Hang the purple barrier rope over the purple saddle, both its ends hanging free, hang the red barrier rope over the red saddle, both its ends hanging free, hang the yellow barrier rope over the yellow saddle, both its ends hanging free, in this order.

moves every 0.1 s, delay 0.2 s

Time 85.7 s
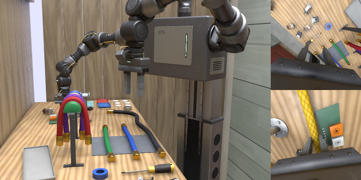C511 R393622695500600500401500483023e436509707 L500555506500600500428500569048e553461483

R501448500
R501446500
R501446500
R500447499500499499500
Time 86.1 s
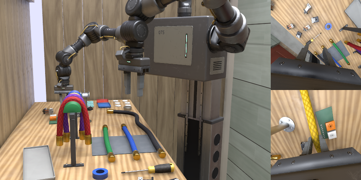C511 R393606695499600500401499483023e439494709 L500555506500600500428500569048e553461483

R500449499
R500450500500497499500
R500451500500495500500
R501451497500492500500
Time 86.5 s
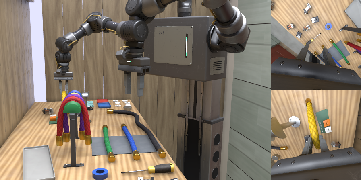C511 R393587694500600500402500482023e443480710 L501555506500600500428500569048e553461483

R503452493500490500500
R505453486500488500500
R507455480500486500500
R510458472500483499500
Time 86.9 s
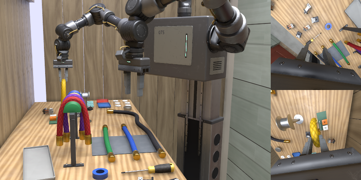C511 R393568693500600500404500471023e447468708 L500555506500600500428500569048e553461483

R512462466500481499500
R514466458500480499500
R516469452499480500500
R518472448499480500500
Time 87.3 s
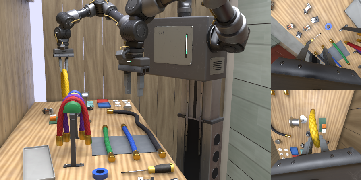C511 R397553682500600501413500450023e450458704 L500555506500600500428500569048e553461483

R518473447499480500500
R519474445500480499500
R518474445500481500500
R519474444499481500500
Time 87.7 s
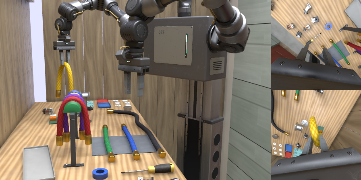C511 R404542663500600500430500429023e451450697 L501555506500600500428500569048e553461483

R519474444499480500500
R519474445499480499500
R518474445499480499500e496483469
R518474445499480500500e493489472
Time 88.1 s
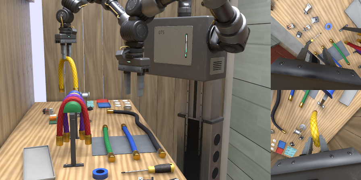C511 R412532639500600501453501412023e450441685 L500555506500600500428500569048e553461483

R518475445499480500500e488496473
R518476445499481500500e488496470
R518477444499481499500e488496465
R518480445499481500500e492493462
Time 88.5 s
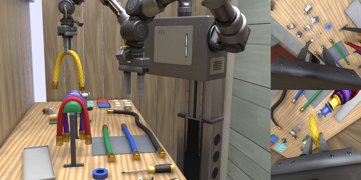C511 R419524621500600501475501403023e447438674 L501555506500600500428500569048e553461483

R518483446499481500500e491495461
R516487451499483500500e492497463
R514490458500485499500e491500466
R511494467500488500500e495500472
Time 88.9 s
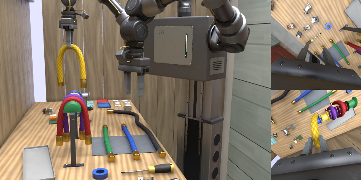C511 R426516601500600500500500400023e444435659 L501555506500600500428500569048e553460483

R509496473499491500500e499498477
R507498481499494500500
R505498487499496500500
R503499494
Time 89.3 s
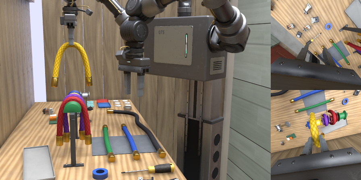C511 R430515588500600500515500401023e443435649 L500555506500600500428500569048e553461483

R501499498500499500500
hold
hold
hold
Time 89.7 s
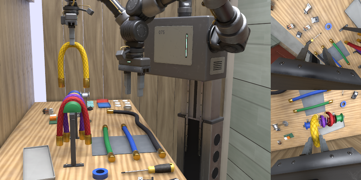C511 R431514586500600500518500402023e444434648 L500555506500600500428500569048e553461483

hold
hold
hold
hold
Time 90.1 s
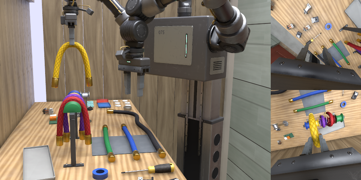C511 R431514586500600500518500402023e443434648 L501555506500600500428500569048e553461483

hold
hold
hold
R501507500
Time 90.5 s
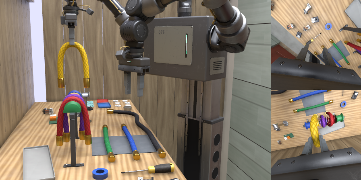C511 R431515586500600500518500402023e444434648 L500555506500600500428500569048e553461483

R501517500e486513500
R501534500e475524498
R500547500e472529496
R500557500e474530493
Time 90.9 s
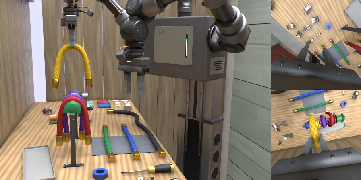C511 R431519585500600500518500402023e439439647 L501555506500600500428500569048e553461482

R500560500
R501561500
R502561500
R501558500
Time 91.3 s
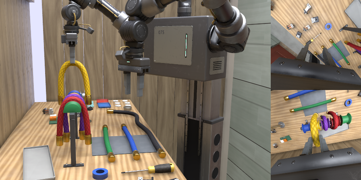C511 R431541585500600501518501402023e429450643 L500555506500600500428500569048e553461483

R501554500e482533484
R500543500
R501530500
R501515500
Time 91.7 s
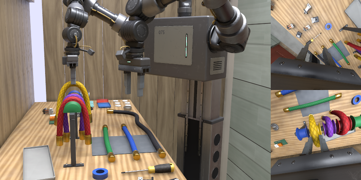C511 R431563585500600501518501402023e422462637 L500555506500600500428500569048e553461483

R501506500
hold
hold
hold
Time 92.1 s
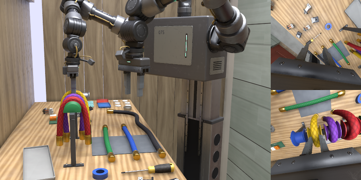C511 R431569585500600500518500402023e421465636 L501555506500600500428500569048e553461483

hold
hold
hold
hold
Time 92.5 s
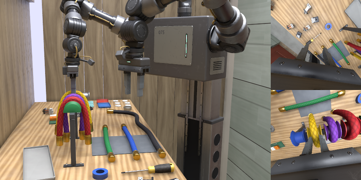C511 R431570585500600500518500402023e421465636 L500555506500600500428500569048e553461483

hold
hold
hold
hold
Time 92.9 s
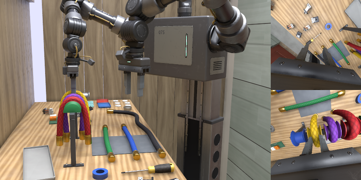C511 R431569585500600500518500402023e421465636 L501555506500600500428500569048e553461483

hold
hold
hold
hold
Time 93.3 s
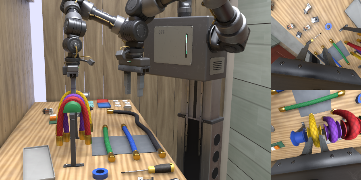C511 R431569585500600500518500402023e421465636 L501555506500600500428500569048e553461483

hold
R501500501500500500525
hold
hold
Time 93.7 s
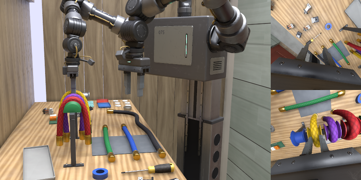C511 R431569585500600500518500402023e421465636 L500555506500600500428500569048e553461483

hold
hold
hold
R500499500
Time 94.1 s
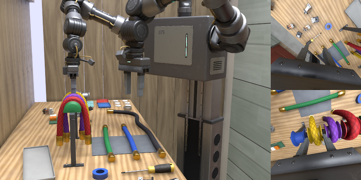C511 R431569586500600500518500402048e421465636 L501555506500600500428500569048e553461483

R500492500
R500482500
R500466500
R501453500
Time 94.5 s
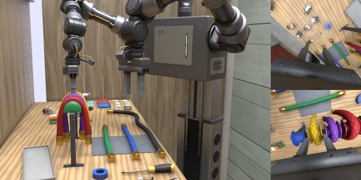C511 R431568586500600500518500402048e422463637 L500555506500600500428500569048e553461483

R501444500e517470517
R501444500e517472516
R500456500
R500471500
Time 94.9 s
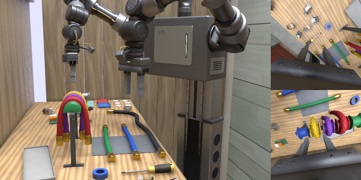C511 R431550586500600500518500402048e428453643 L501555506500600500428500569048e553461483

R500486499
hold
hold
hold
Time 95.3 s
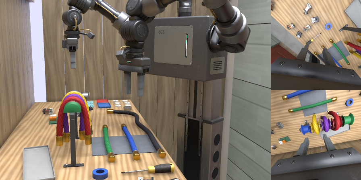C511 R431539585500600500518500402048e431448645 L501555506500600500428500569048e553461483

R500500501
hold
hold
hold
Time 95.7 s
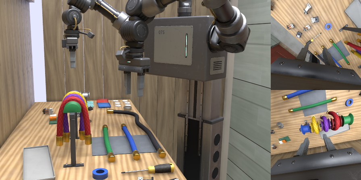C511 R431539585500600500518500402048e431448645 L501555506500600500428500569048e553461483

hold
hold
hold
hold
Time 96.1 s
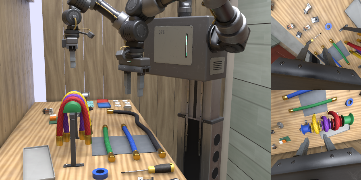C511 R431539586500600500518500402048e431448645 L501555506500600500428500569048e553461483

hold
hold
hold
hold
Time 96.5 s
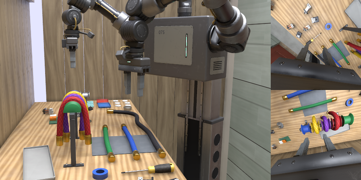C511 R431539586500600500518500402048e431448645 L501555506500600500428500569048e553461483

hold
hold
hold
hold
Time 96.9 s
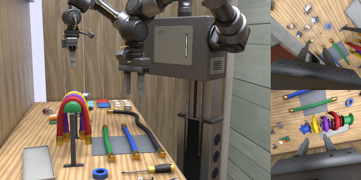C511 R431539586500600500518500402048e431448645 L501555506500600500428500569048e553461483

hold
hold
hold
hold
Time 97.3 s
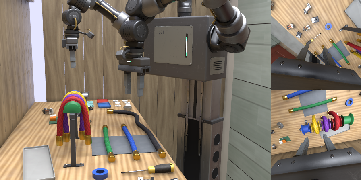C511 R431539586500600500518500402048e431448645 L501555506500600500428500569048e553461483

hold
hold
hold
hold
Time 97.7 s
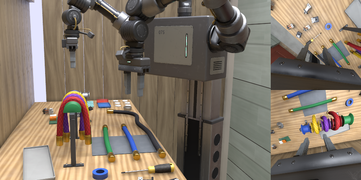C511 R431539586500600500518500402048e431448645 L501555506500600500428500569048e553461483

hold
hold
hold
hold
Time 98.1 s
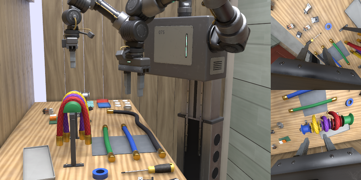C511 R431539586500600500518500402048e431448645 L501555506500600500428500569048e553461483

hold
hold
hold
hold
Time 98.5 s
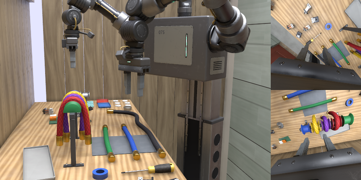C511 R431539586500600500518500402048e431448645 L501555506500600500428500569048e553461483

done
